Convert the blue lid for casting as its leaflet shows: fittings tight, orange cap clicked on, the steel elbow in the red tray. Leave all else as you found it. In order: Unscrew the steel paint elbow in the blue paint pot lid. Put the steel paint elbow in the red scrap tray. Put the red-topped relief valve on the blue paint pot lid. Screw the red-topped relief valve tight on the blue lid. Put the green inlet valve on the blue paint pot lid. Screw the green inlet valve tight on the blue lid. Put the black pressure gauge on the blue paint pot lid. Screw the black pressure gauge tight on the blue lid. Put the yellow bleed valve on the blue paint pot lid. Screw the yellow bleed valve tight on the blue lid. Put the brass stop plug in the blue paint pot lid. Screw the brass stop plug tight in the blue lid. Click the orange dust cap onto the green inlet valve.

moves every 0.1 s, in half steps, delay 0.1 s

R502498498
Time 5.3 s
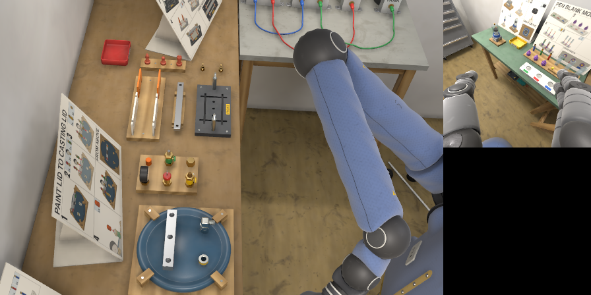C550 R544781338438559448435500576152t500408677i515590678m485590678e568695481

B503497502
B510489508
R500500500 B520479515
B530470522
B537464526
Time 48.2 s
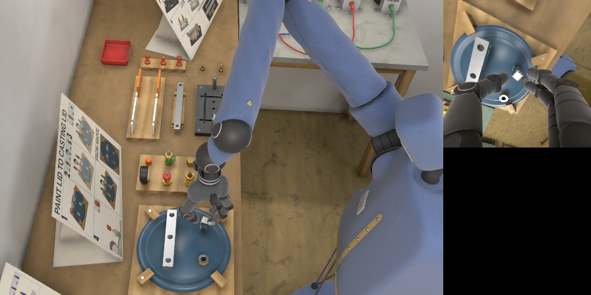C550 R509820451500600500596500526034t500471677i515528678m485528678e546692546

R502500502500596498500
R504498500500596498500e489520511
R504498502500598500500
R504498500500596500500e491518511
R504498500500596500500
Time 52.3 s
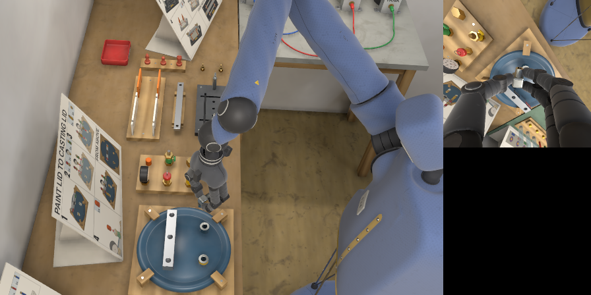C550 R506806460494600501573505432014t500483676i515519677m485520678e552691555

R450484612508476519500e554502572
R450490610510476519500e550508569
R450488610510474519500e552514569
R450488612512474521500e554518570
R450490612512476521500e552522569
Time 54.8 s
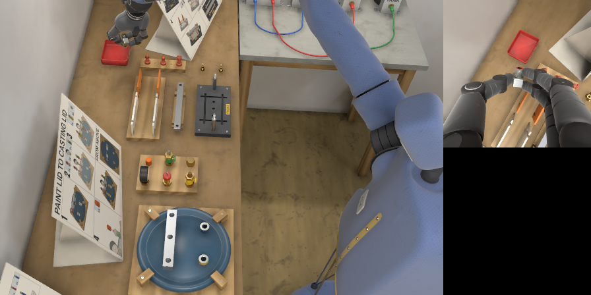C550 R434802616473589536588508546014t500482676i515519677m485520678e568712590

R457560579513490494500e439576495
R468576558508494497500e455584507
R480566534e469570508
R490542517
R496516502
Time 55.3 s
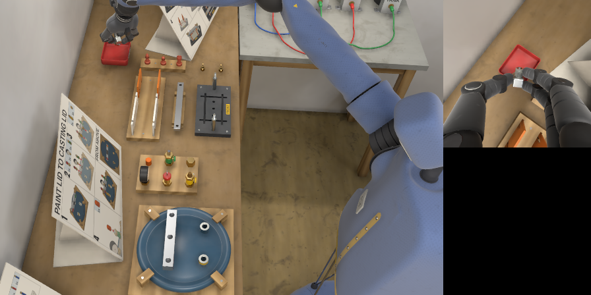C550 R425818634476588540585500552014t500482676i515519677m485520678e555728589

R500502498
hold
hold
hold
hold
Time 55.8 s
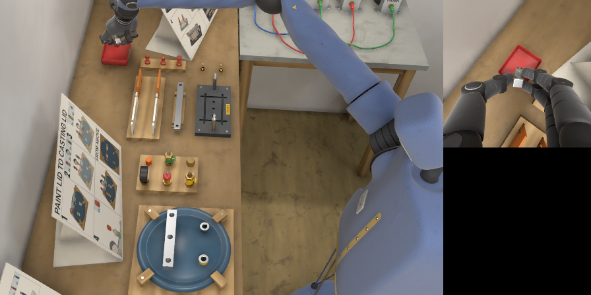C550 R424820634475588541585500552014t500482676i515519677m485520678e554730590

hold
hold
hold
R502494498
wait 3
R500504502
R495516511
R487538526e474554499
R482552534e468570500
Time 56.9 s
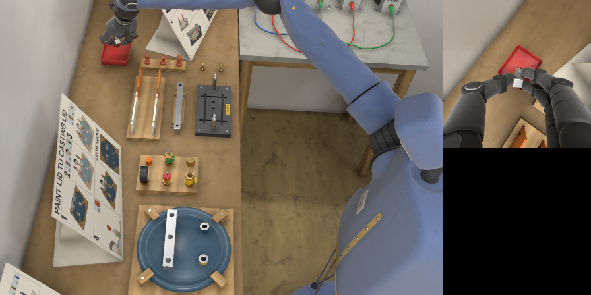C550 R424822635475588541585500552014t500482676i515519677m485520678e553731590

R484562534
R487552524
R495534513
R498520504
R502508500
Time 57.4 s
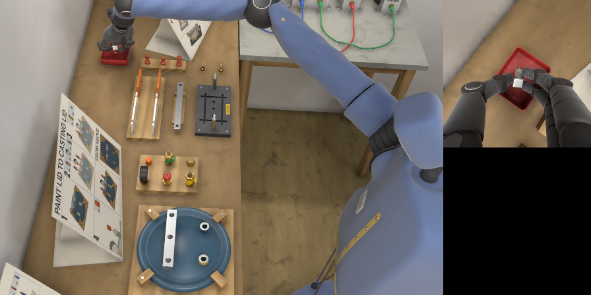C550 R419836643475588541585500552014t500482676i515519677m485520678e548744589

hold
hold
hold
Rt500513495i500489496m500487496
Rt500501500i500499500m500499500
Rt500499500i500501500m500501500
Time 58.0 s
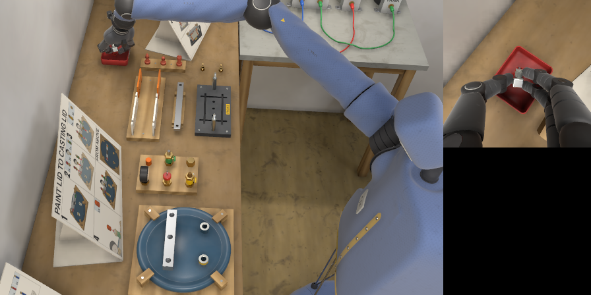C550 R419838644475588541585500552015t500482676i515519678m485520678e548745590

Rt500498500i500503500m500503500
Rt500497499i500504499m500503499
Rt500491500i500508500m500508500
Rt500490500i500508500m500507500
hold
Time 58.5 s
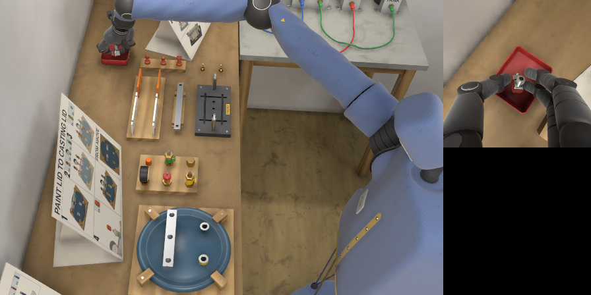C550 R419838644475588541585500552029t500475676i515525678m485526678e548745590

hold
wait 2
R502494498
R504486496
R505472491
R508444485
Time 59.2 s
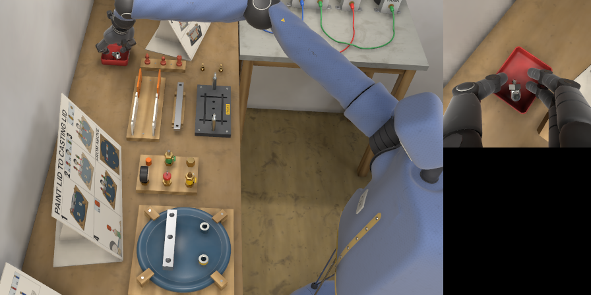C550 R419837643475588541585500552038t500469676i515530678m485530678e548744590

R514412478
R522390465502494498500
R531386450505486493500
R537396435507478489500
R541414419504472485500
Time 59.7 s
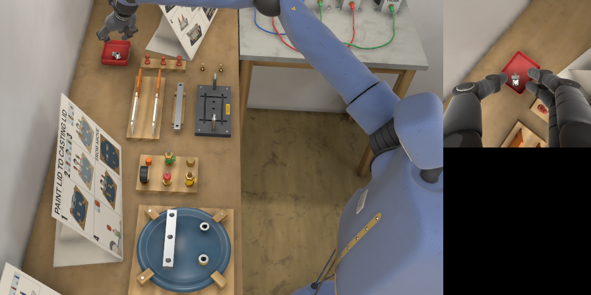C550 R423815636474587542583498556038t500469676i515530678m485530678e555731591

R545440402502468486500e539450506
R550472390501466490500
R551498384497464492500
R549510382495464494500
R549514380495466494500
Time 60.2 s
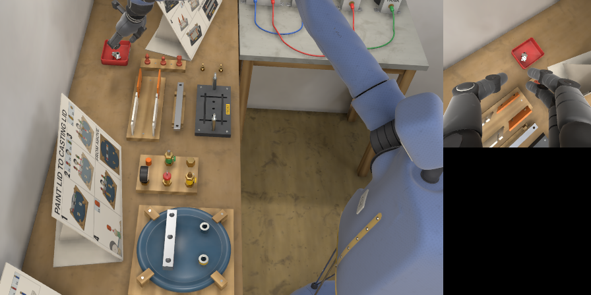C550 R435802610470588536562490578038t500469676i515530678m485530678e569719596

R549512378496464496500e535500522
R547514380496464496500
R549514382495466494500
R549516380497466492500
R547516380499464490500e500498500
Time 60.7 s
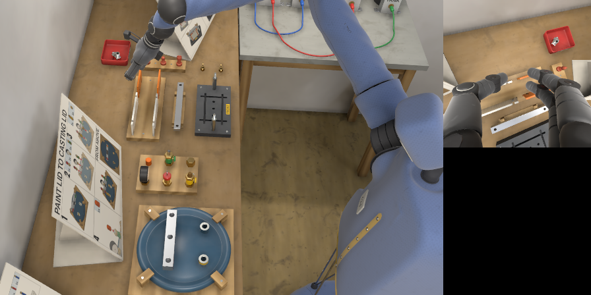C550 R448806578462590523534490594038t500469676i515530678m485530678e578718602

R547516378499464488500e491492491
R547514378498466484500e480490482
R545516378498466482500e469490473
R544518376500464478500e460488466
R545518380499466476500e453488459
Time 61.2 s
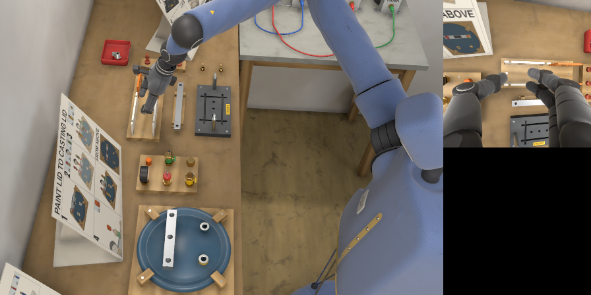C550 R460811546467593512502487599038t500469676i515530678m485530678e575714598

R545516378497466474500e448488453
R545518378497464472500e446490450
R545518378495464472500e447478438
R543520382495466474500e454464429
R544518386495466476500e452472429
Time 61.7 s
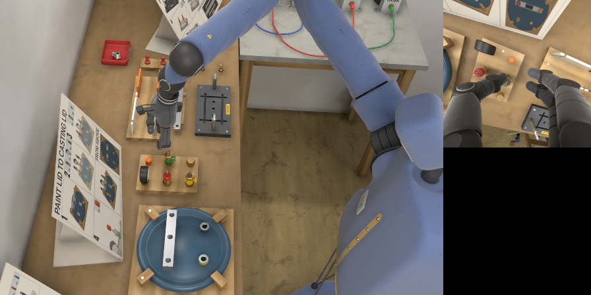C550 R472816514486599504468492594038t500469676i515530678m485530678e563708584

R538518405498472480500
R525512435497482488500
R514508462497490492500
R506502483
hold
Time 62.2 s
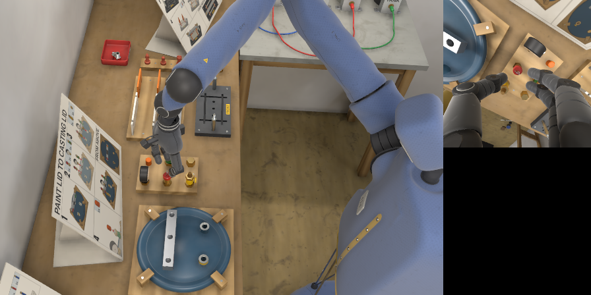C550 R480820494499600500448499586038t500469676i515530678m485530678e553704571

hold
R502498498
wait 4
R502498498
hold
hold
R500510500
R500524500
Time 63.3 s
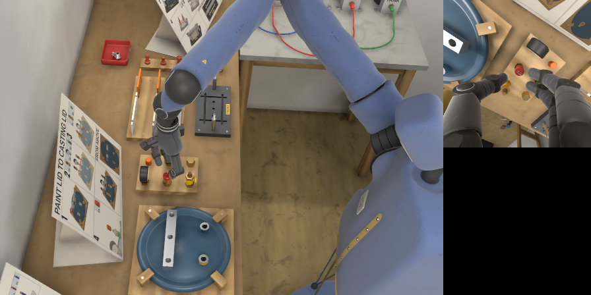C550 R480820493500600500448500585038t500469676i515530678m485530678e553704570

R500540500
R500548500
R500542500
R500528498
R502512496
